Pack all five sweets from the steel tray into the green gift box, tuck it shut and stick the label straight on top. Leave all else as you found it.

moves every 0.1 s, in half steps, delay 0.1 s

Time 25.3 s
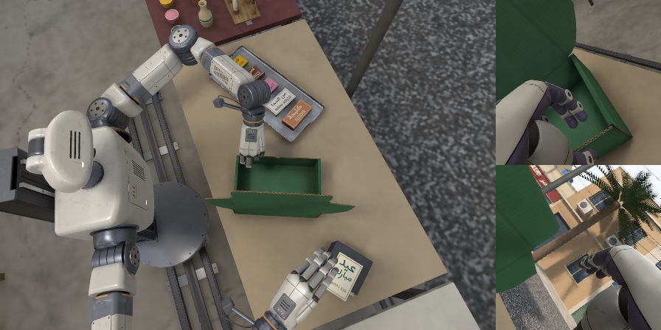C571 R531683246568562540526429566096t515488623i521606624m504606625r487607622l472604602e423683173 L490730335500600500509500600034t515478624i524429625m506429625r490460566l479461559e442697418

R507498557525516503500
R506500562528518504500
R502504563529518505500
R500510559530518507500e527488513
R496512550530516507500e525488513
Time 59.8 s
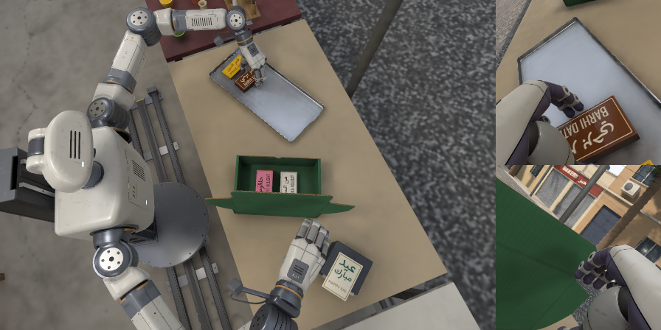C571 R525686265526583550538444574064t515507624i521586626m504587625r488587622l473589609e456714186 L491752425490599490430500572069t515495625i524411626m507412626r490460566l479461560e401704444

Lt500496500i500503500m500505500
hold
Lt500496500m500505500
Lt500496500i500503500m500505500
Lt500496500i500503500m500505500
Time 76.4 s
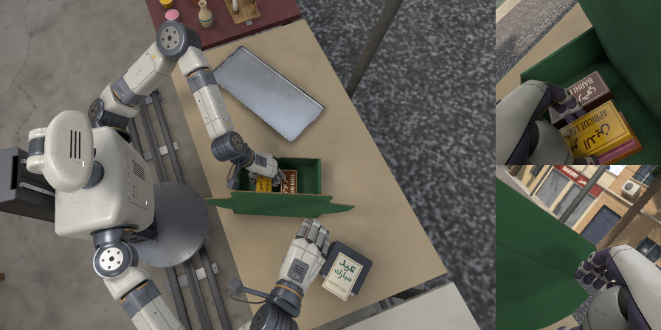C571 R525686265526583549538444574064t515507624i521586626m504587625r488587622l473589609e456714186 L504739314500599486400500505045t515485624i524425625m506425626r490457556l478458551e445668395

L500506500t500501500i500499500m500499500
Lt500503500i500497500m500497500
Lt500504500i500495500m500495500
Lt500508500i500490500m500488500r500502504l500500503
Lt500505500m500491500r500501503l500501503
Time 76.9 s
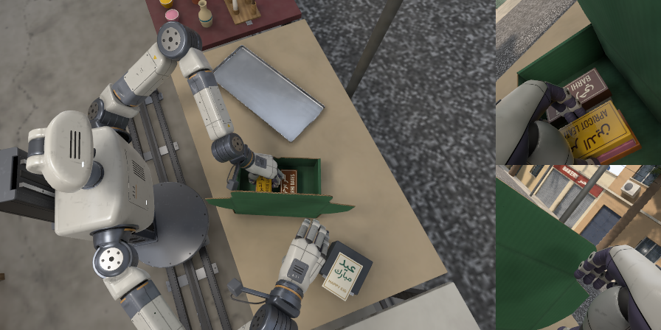C571 R525686265526583550538444574064t515507624i521586626m504587625r488587622l473589609e456714186 L503741314500599486400501505056t515491624i524420626m506419626r490457557l478459551e445668395

Lt500502500m500494499r500502507l501502506
Lm500499499r500500504l500501504
Lr500500504l500500503
L500498500r500500502l500500502
L500486500r500500502
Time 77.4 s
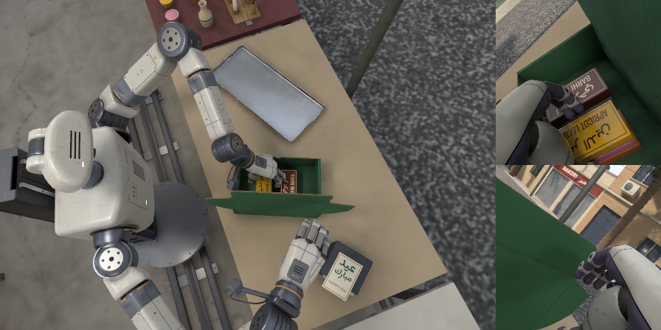C571 R525686265526583550538444574064t515507624i521586626m504587625r488587622l473589609e456714186 L503741314500599486400501505064t515493624i524414625m506414625r490459563l478460557e445668395

L500468500
L500450500r500500502l501500501
L500444500r500501501
L500450500r500501501e486478500
L498460501t500499500i500501500m500501500l500501501
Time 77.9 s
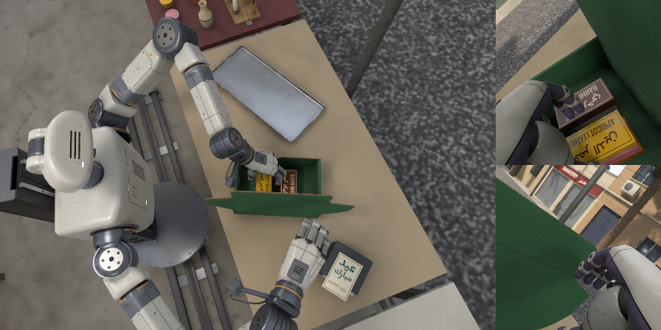C571 R525686265526583550538444574064t515507624i521586626m504587625r488587622l473589609e456714186 L503730314500599486400501505064t515493624i524414625m506414625r490459566l479460559e442664396

L489460505500494500500
L477454512498488501500
L462434519497480499500
L452416521496474498500e446450512
L443402515496470498500e440440502
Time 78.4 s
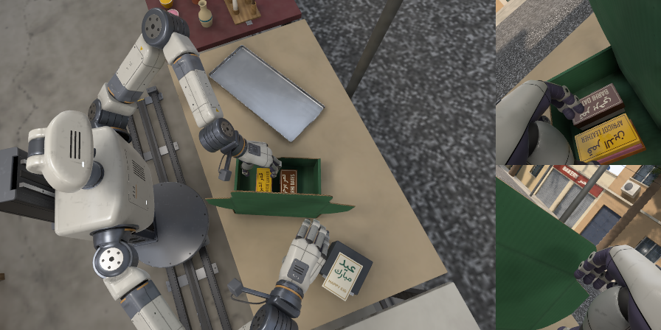C571 R525686265526583550538444574064t515507624i521586626m504587625r488587622l473589609e456714186 L498718317502599485400501495062t515492624i524415625m506415625r490460566l479461560e437659397

L437402502496468498500e440440488
L434408478494466499500e448440466
L434418454494466499500e458440444
L435430430497468499500e466442420
L440446415497470499500e474448406
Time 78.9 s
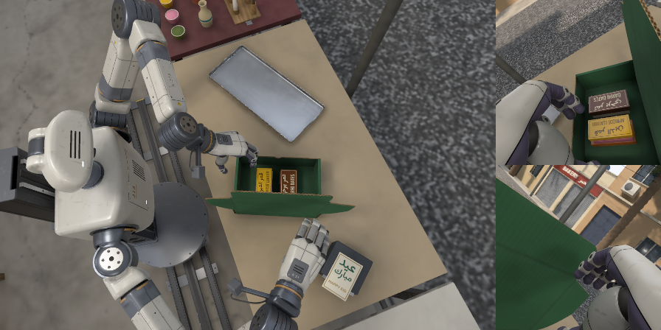C571 R525686265526583549538444574064t515507624i521586626m504587625r488587622l473589609e456714186 L481694311509598482406502465062t515492624i524415625m506415625r490460566l479461560e422642388

L444460408497472499500e477458396
L450472413496476498500
L462492432497482499500e499488427
L476508458497488499500e518504458
L490512480498494501500e520510483
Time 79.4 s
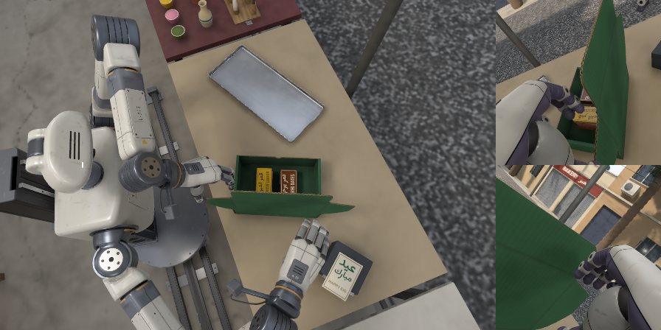C571 R525686264526583550538444574064t515507624i521586626m504587625r488587622l473589609e456714186 L470689292514597482415502448062t515492624i524415625m506415625r490460566l479461560e420636368

hold
hold
hold
hold
L501520502t500495500i500505500m500505500
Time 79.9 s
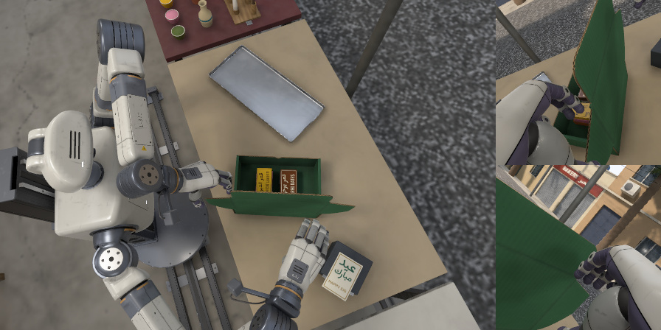C571 R525686265526583550538444574064t515507624i521586626m504587625r488587622l473589609e456714186 L470690291514597481415502447062t515492624i524415625m506415625r490460566l479461560e421636367

L502542503500502500500
L504562502499506498500i500505500m500505500
L505564504501508497500t500496500i500504500m500505500
L505552504501508497500t500496500
L503532505501510497500t500496500m500502500
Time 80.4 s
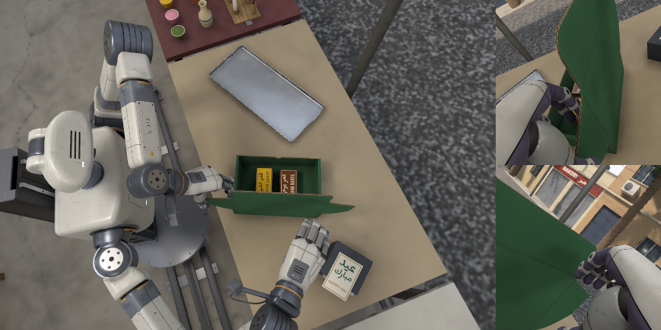C571 R525686265526583549538444574064t515507624i521586626m504587625r488587622l473589609e456714186 L471702292514597481413503451049t515486624i524422625m506422625r490460566l479461560e425639368

L502516503498512497500t501487498i499507499m500506499r500500498l500499498
L503508505500516496500t500498500i500502500m500502500r499500500l501500500
L503506508500524493500t500492499i500506499m500505499r500500499l500500498e499504532
L505504511500532493500t499504501i500498501m500498501r500500501l500500501e500506545
L504504514499538491500t499504500
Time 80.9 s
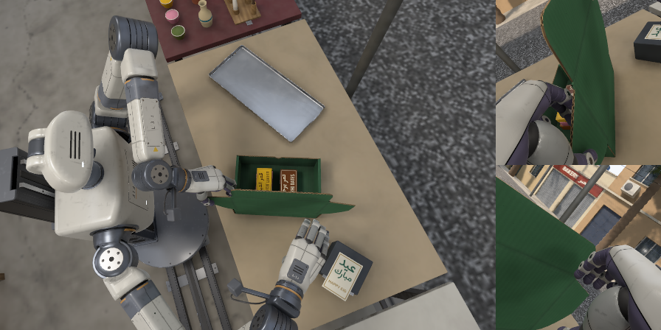C571 R525686265526583550538444574064t515507624i521586626m504587625r488587622l473589609e456714186 L472705293515596478406507467036t516478624i524426625m506427625r490460565l478461558e426640375

L505504516501540490500t499502500i500499500m500500501
L505504516500540488500t499501500i501501500m500501500
L507504515500540488500t499499500
L509504514499542491500t499494499i500504499m500502499r500500499l501500499
L510504512501542490500t499488498i500506499m500504498r500500497l501500497
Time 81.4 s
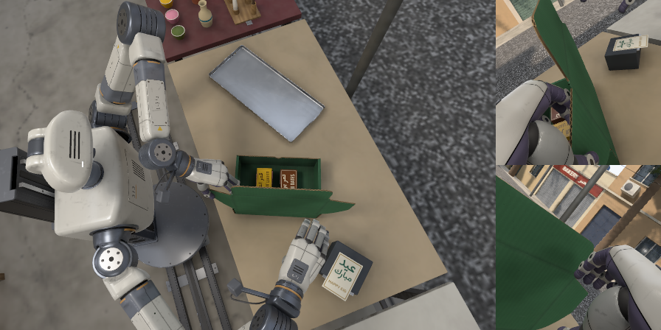C571 R525686265526583550538444574064t515507624i521586626m504587625r488587622l473589609e456714186 L473706296516595474401515497041t516482624i524425626m506426625r490460566l478461560e427645387

L512504511501542490500t500480496i499510498m500508497e506536558
L511504510501540490500t501475494i499514498m500511497r500500497
L511502510499542491500t500481495r500500497l501500498
L511502510498542489500t499490498i500508499m500504500l501499498
L515502509498542489500t497497500i500507499m500500501r500500497l501499498
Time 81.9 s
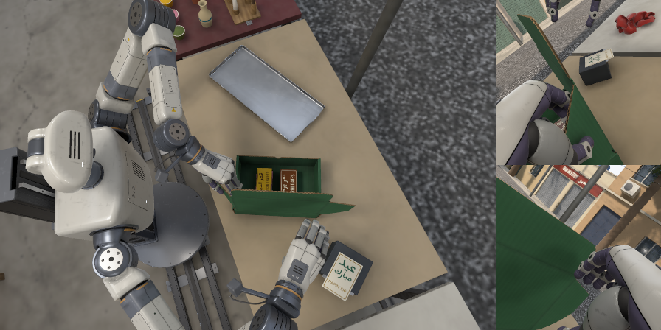C571 R525686265526583550538444574064t515507624i521586626m504587625r488587622l473589609e456714186 L476706299513594469409524535014t519464622i523432625m506438622r490460561l479460555e430657404

L515502509501540490500t498500500i500504499l500500499
L516502507502540492500t499499500i500502500r500500501l500501500e506538532
L515502505501540490500t500500499i500498500m500499499l500501501e509538525
L514502503501538490500
L517502504501538490500
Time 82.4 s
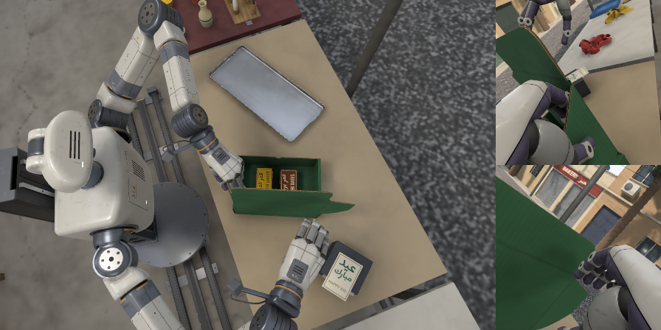C571 R525686265526583550538444574064t515507624i521586626m504587625r488587622l473589609e456714186 L479706301510593465428531562018t521467622i522432625m506437622r490460561l479461555e432667412

L518502503501538490500
L518502503501538490500
L517502501501538490500t497498500
L517502501502540492500i500501500
L517502501500538493500t496498500
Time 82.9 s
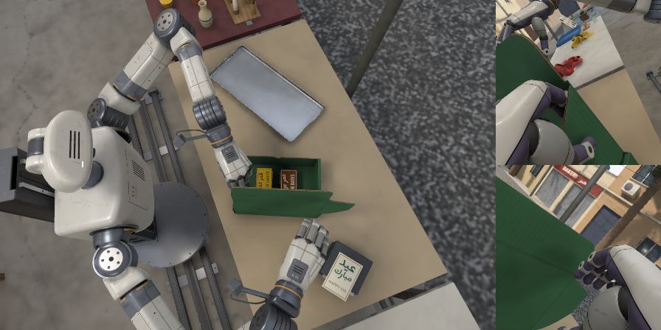C571 R525686265526583549538444574064t515507624i521586626m504587625r488587622l473589609e456714186 L482706301506593464455535582018t521466622i523431625m506436622r490460561l479461555e439682414

L514502500500532493500
L509502499500520496500t496498499
L503500501502506499500
L496500500501488502500e488474503
L490498499500474504500t496499500
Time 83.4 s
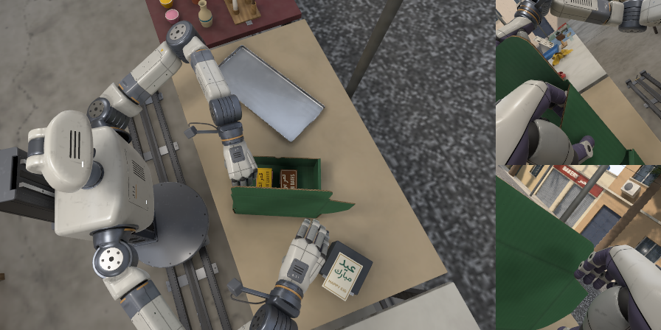C571 R525686265526583549538444574064t515507624i521586626m504587625r488587622l473589609e456714186 L484707301504593463465536587016t519465621i523432625m506437622r490460561l479461555e442687414

L486496500498466508500t496500500
L485494498499462510500
L485494498499460510500
L485490498499460510500t498504500i500496500m500496501e459420488
L485484498499460510500t497523502i500481500m500481503r500500502l500500502
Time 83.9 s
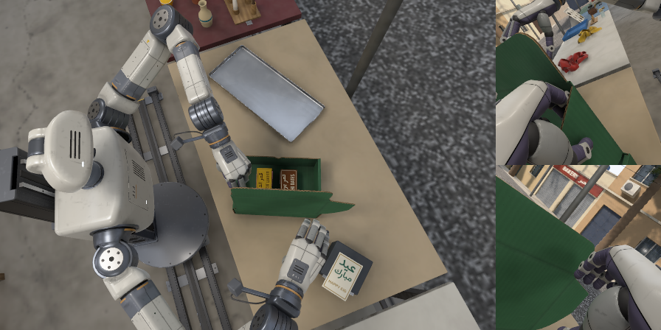C571 R525686265526583550538444574064t515507624i521586626m504587625r488587622l473589609e456714186 L480706301508593464437533571018t517467622i523431625m506436622r490460561l479461555e434671414

L483478496501460509500t497539501i501465498m500468503l500500503
L483472496501462509500t497547498i501466498m500465502r500500502
L487466499499462510500t499536495i501477497m500475500r500500502
R498500501 L493456500496466509500t501514498i501489498r500500502l500500502
R493500504502498499500 L498450504494470509500t501499501i500497500e470462483
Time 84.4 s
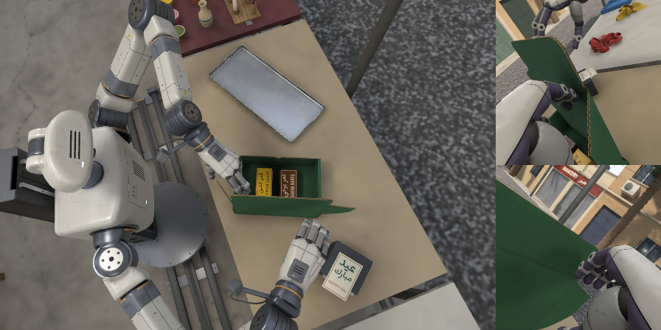C571 R525686265526583550538444574064t515507624i521586626m504587625r488587622l473589609e456714186 L477698301512594467416527546096t514518621i524392623m506395625r490460565l479461559e426656408

R487498506502496499500 L509440518485474510500i500502501m500498500r500500501e472480504
R484498508502494499500 L520434532475476513500e475502525
R480496513502492499500 L531446537468480513500e485520536
R477498517502492499500 L536468534465482512500e492526536
R476496515503490501500 L547492525463484512500i500499500e503530531
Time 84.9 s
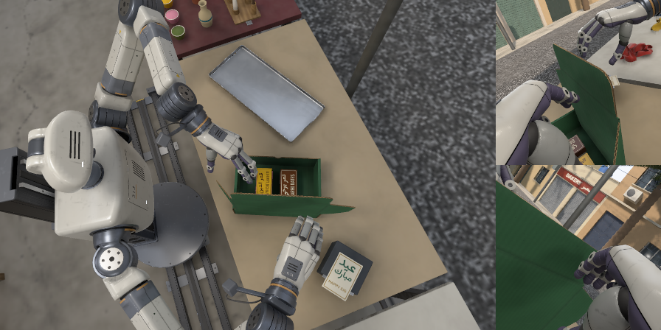C571 R520685267524582552533442575064t515507624i521586626m504587625r488587622l473589609e456715185 L482684307511586450406525523096t515513623i523395625m506394625r490460566l478461560e421656413

R475496513503490501500 L556504521463484512500
R474496514504490500500 L567514517463484512500
R472496515503490498500 L573518515463486512500
R472494515503490498500 L581522513463486512500
R474496514502490499500 L582522510463488512500e534542502
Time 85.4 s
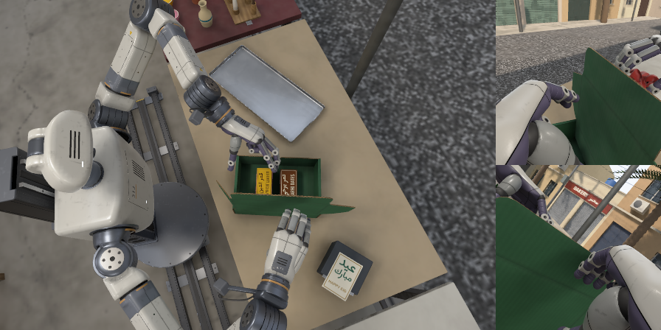C571 R513684271521580556526440576064t515507624i521586626m504587625r488587622l473589609e455715185 L499686310511567426402520503096t515513623i524394624m506394625r490460566l478461560e426666417

R474496514503490501500 L578524503463492512500e537542495
R475496513503492501500 L573524492461494510500
R480496510503494501500 L571526477461496510500
R485498507502494499500 L570526461463496509500
R492500505 L566528451463498509500
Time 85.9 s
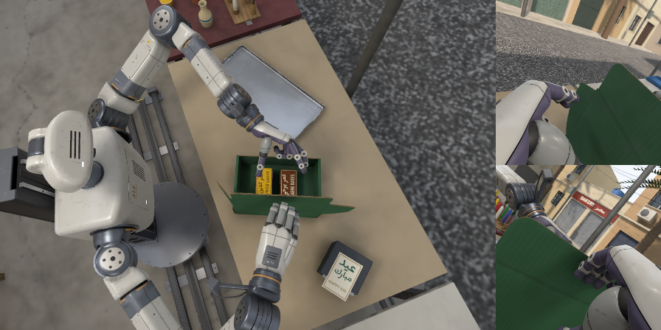C571 R508683274517579559521439576064t515507624i521586626m504587625r488587622l473589609e455716185 L517692306510541409401510494096t515513623i524394624m506394625r490460566l478461560e438678414

R497500502 L560526448468498509500
L546522457474500507500
L532514468483500503500
L515506483491500501500
hold
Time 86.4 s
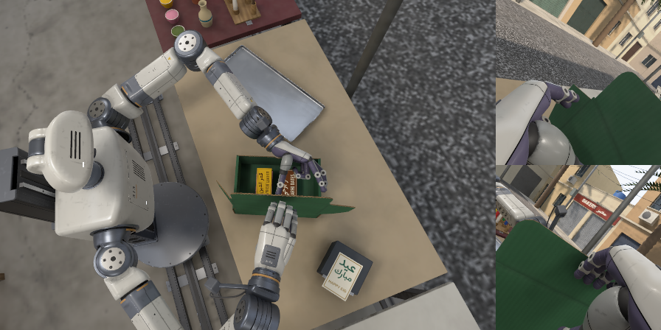C571 R507683274517579559521439576064t515507624i521586626m504587625r488587622l473589609e455716185 L528696296508523403400503493096t515513623i524394624m506394625r490460566l478461560e449692406

hold
hold
R500500504 L501500497
R501500509 L500498493
R499500517 L500498493
R500498526498500501500 L500498496
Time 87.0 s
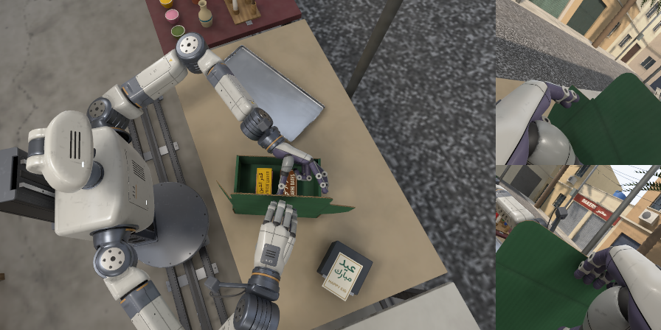C571 R507683275517579559521439576064t515507624i521586626m504587625r488587622l473589609e456716186 L528695295508523403400503492096t515513623i524394624m506394625r490460566l478461560e450693405

R502494541492500503500
R505490556488500503500
R505492561483500503500
R504500554482502505500 Lt501499500
R504510547480502506500i500506500 L498502494
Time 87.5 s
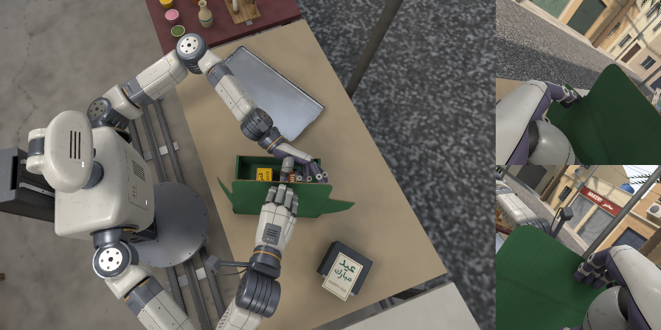C571 R508682286515584552522446581061t515507624i521580626m504587625r488587622l473589609e466711195 L528695296508522403400503492096t514514622i524394624m506394625r490460566l478461560e449692406

R502518541478500507500i501509500 L497508488t502498501
R502526537478498507500i501511500 L497520488t503498501
R503532531480500506500i501512499e517480523 L498530489
R502538525480500506500i501513499 L500538488
R502540518480500506500t500506500i501496500m500494500r500494500l500494500 L501538490
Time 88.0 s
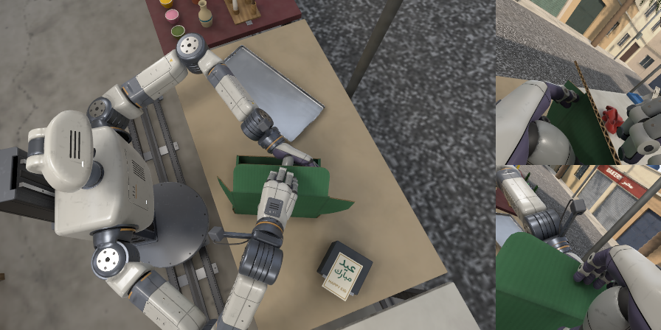C571 R508686295511592537524461589064t515507624i521585625m504587625r488587622l473589609e471706202 L527699296507522403400503493096t517514622i524394624m506394625r490460566l478461560e450696406

R503540512480500506500t500512500i500488501m500488500r500488500l500488500 L502540492t498496501
R504538507480500506500t500512500m500488501r500488500l500489500 L502536499
R502534503483500506500t500511500i500488500m500488500r500488500l500490500 L502530511e498528508
R503532501484500505500t501497500i500487500m500487500r500488500l500489500 L503526524e492514514
R502532499484500505500t501499500i500495500m500498499r500497500l500497500 L504520536t500501500e484502524
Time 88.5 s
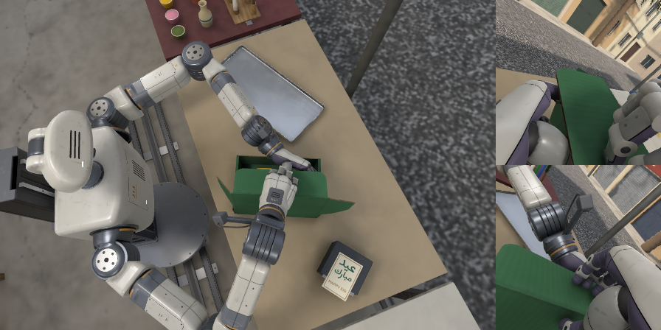C571 R508694297507597523526476594043t514518625i521574626m504578626r488573622l473575610e474704206 L528707296508523403400503493096t515510623i524394624m506394625r490460566l478461560e450704408

R503532498485500507500t501505499i500499499m500500499r500498499 L503520543t500502500e483494525
R504528495485500507500r500501500 L504512545e479484527
R505524492487500506500r500499500 L503510543e480480524
R504522491489500505500r500499500 L504506540e479472523
R504522491489502505500 L504506540e479468520
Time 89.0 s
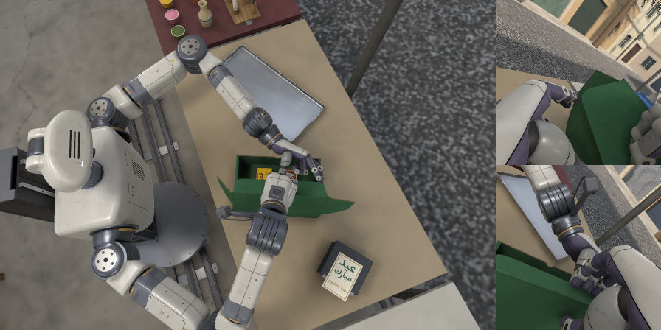C571 R509699296504599512526487596037t515521624i521571625m504576625r487573622l473573609e475703208 L528711307508523403400504492096t515512623i523394624m506394625r490460566l478461560e445701414

R503520493490502504500t501505500i500497500m500497500l500497500 L504502533e486470511
R503516493490500504500r500499500 L503500524e488472507
R503516493493500504500t501505500i500497500l500497500 L502500515e490480506
R505514492493500504500t500505499i500496499m500497499l500497500 L503500512e492484505
R503512493t500505499m500497499r500498500l500497500 L502500511e493488504
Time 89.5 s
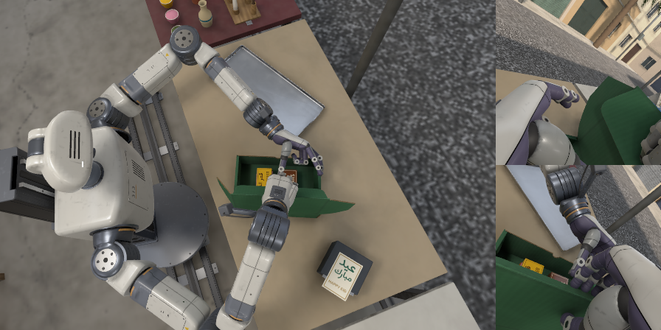C571 R509701294503600506526494596032t515524624i521569625m504573625r487573622l473570609e475703209 L529711313508523403400503492096t515512623i523394624m506394625r490460566l478461560e443695416

R502510496497500502500t500506499i500496500m500497500l500499500 L501498509e497488499
Rt500506499r500498500l500499500 L502500506502498499500e496496505
Rt500505499m500499500 L502500506505498497500
R502500499503500501500t500501500i500500499m500500499r500500499 L502498506509496492500
R502492499504500500500t500497500i500502499m500502499r500502500l500501500 L502498506512494490500
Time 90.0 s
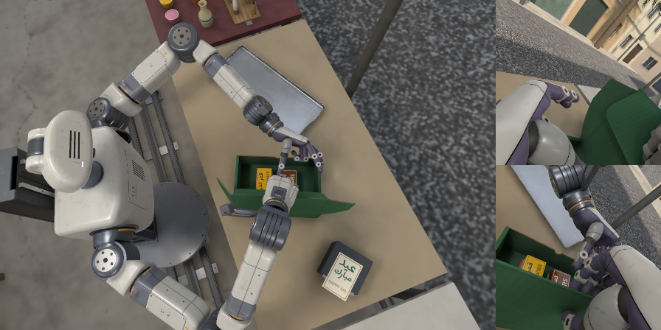C571 R509702294502600504526496596027t516526623i521566625m504571625r487572622l473569609e475703209 L529711316510525404401505491096t515512623i523394624m506394625r490460566l478461560e441694417

R501486502509500499500t500495500i500504500m500504500r500504500l500504500 L503500508514494489500
R501480502511500498500t500496500i500506500m500506500r500506500l500505500 L503498508515492486500
R498480501511500498500t500484500i500520501m500516501r500515500l499521499 L502498506518492484500
R498482501510502496500t501470499i499535499m500528500r500523501l499526496 L503498505520492483500
R498484501512502497500t501467497i499539495m501529499r500526500l499525494 L504496507519492481500
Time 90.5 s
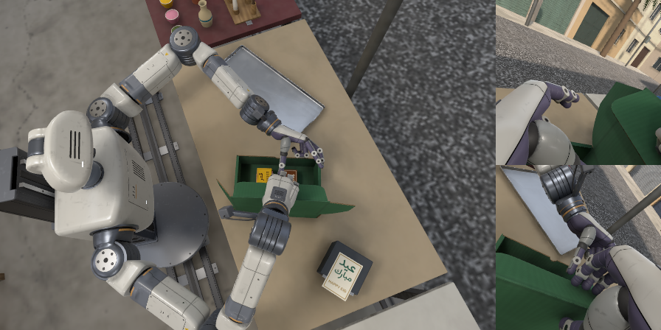C571 R509698294503599511526489596046t515516624i522576625m504580625r487580621l473577610e475703208 L529711317518534408402517487096t515512623i523394624m506394625r490460566l478461560e441700419

R499482498514500496500t500480498i499520497m501530496l501513494 L503498505519494481500
R498478494517500497500t500494499i500503499m501522495r500510499l500508496 L502498503519494481500
R497472492518500495500i500495502m500507499r500505499 L502498503521494480500
R497468488522500493500m499492503l500502499 L502500503518496479500
R498468485524500492500m499488504r500501500l500501500 L502498503516498480500
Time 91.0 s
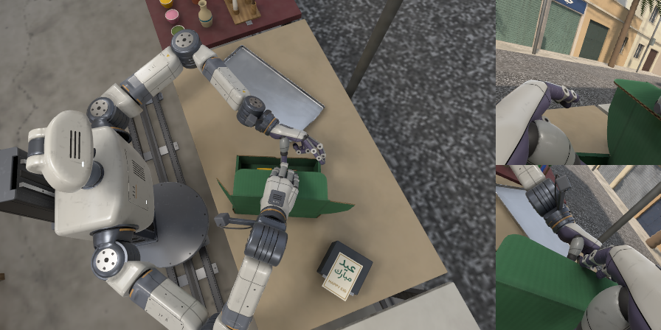C571 R509692294507597525526474593096t515487623i521607624m505618622r487608621l472604602e472705204 L531710319531547417408537486096t515512623i523394624m506394625r490460566l478461560e441705419

R496472479526500493500m500491502r500499500 L502500503515498483500
R496476472525500494500 L501500502514498484500
R504486465519506497500m500498500 L501500502511498488500
R510494460514514500500 L501500502510498489500
R521502458514524503500 L501500502507500493500
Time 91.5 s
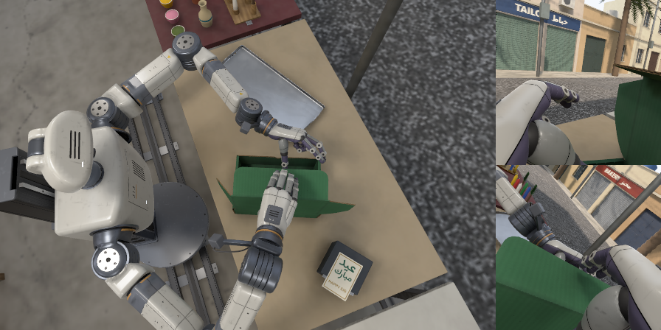C571 R509686288513589543526455585096t515487623i521606624m504607625r487607621l472603603e466710195 L531710320539551424414550490096t515512623i523394624m506394625r490460566l478461560e441707419

R529502456516532507500e459504457 L500500500504500495500
R533504455519534512500
R533502458520534513500
R533504463520532516500
R533504465521530518500
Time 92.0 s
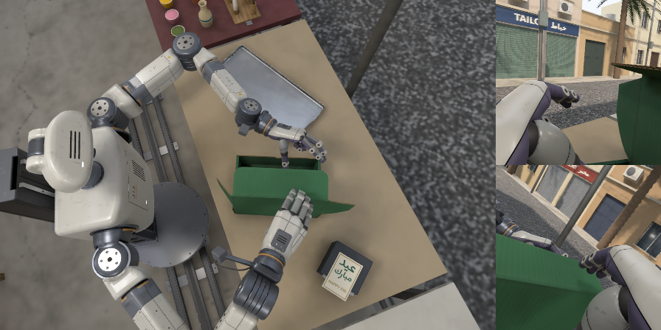C571 R516686278518584552551447568096t515487623i521606624m504606625r487607621l472603603e457712186 L532710320541552425416553491096t515512623i523394624m506394625r490460566l478461560e441707419

R530504469519526519500
R525502475515522516500
R515500486
R507500496
R502500499500500500500
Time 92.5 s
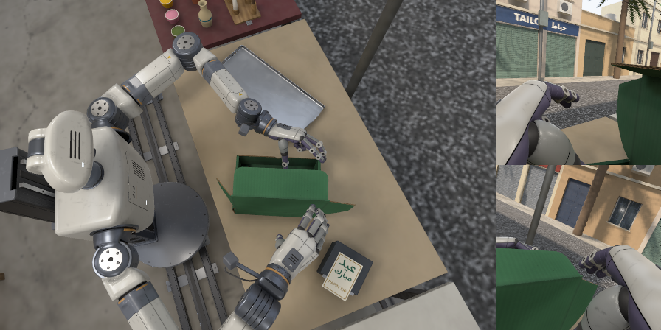C571 R522687272518579558568447551096t515487623i521606624m504606625r487607621l472603603e454712184 L532710320541552425416553491096t515512623i523394624m506394625r490460566l478461560e441707419

R500500500
hold
hold
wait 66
R504504500505504504500 L500502493502500496500
R510510501508508509500 L500504486507500493500
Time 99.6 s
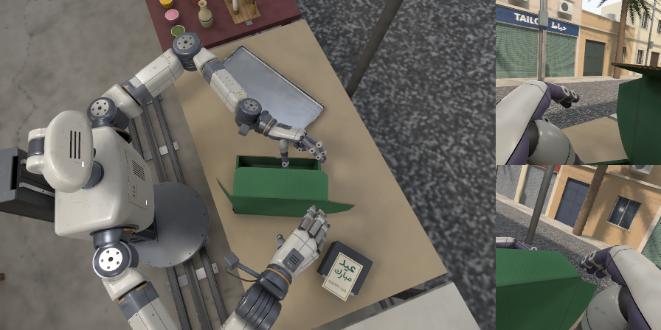C571 R522687272518579559569447550096t515487623i521606624m504606625r487607621l472603603e454713184 L532710320541552425416554491096t515512623i523394624m506394625r490460566l478461560e441707419

R519518500513514518500 L500508477511500488500
R524524501517518523500 L500510469515500483500
R529526501521520527500 L499512465517500482500
R529526501524518530500 L500510462517500482500e517510478
R529526501525516532500 L499510465517502482500e518504477
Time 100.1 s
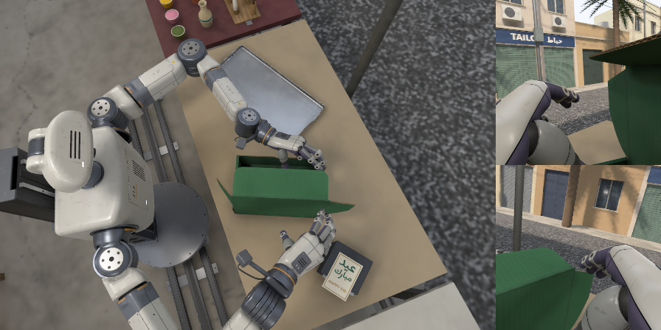C571 R528692273512572569584456532096t515487623i521606624m504606625r487607621l472603603e453714183 L532713313548556432424564499096t515512623i523394624m506394625r490460566l478461560e445711415

R529528501525514532500e501510502 L499512465515502483500
R527528502525510532500e501510502 L501510468514502484500
R530526502526508531500 L500508469512504485500
R528528504525506532500 L501510471511504488500
R530526502525506532500 L501508471510504489500
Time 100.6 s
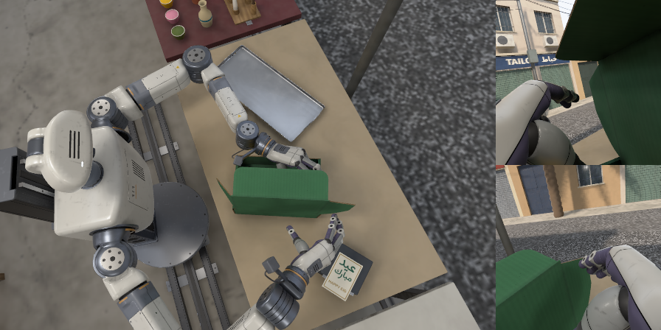C571 R535698274500557582596477516096t515487623i521606624m504606625r487607621l472603603e455717185 L532715305554557438433573509096t515512623i523394624m506394625r490460566l478461560e449713409

R528526504527504532500 L503506475508502490500
R528526504527502532500 L501506476508502490500
R529526505528498530500 L503504479
R530524507527498528500 L504502481503502498500
R525520510520498521500 L505500482
